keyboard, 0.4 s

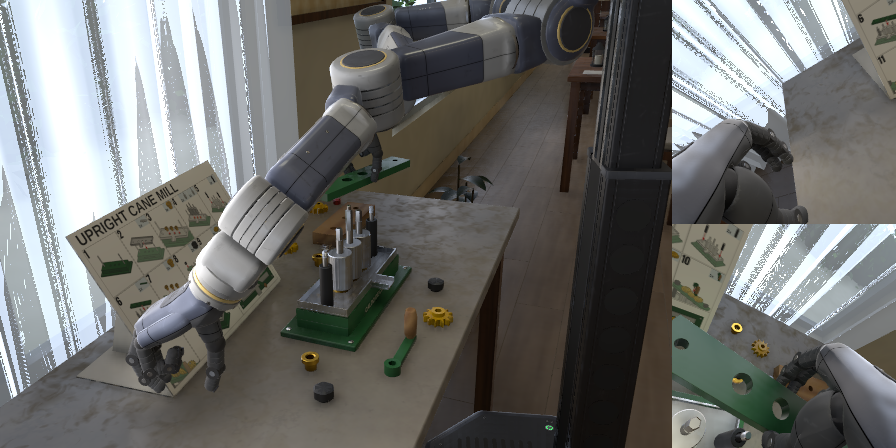R 41 387 1234, 0 100 1, -76 0 65, 44, tips 14 17 124, 23 76 125, 6 76 125, -10 43 56, -22 42 51. L -188 429 600, 0 100 0, 99 0 -16, 45, tips 15 -17 125, 24 -76 126, 6 -76 125, -10 -41 66, -21 -39 59. Base. Camera 622, -1 37 93, 100 3 0

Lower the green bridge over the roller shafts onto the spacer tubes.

R> a31 r5 s75 q12 x15
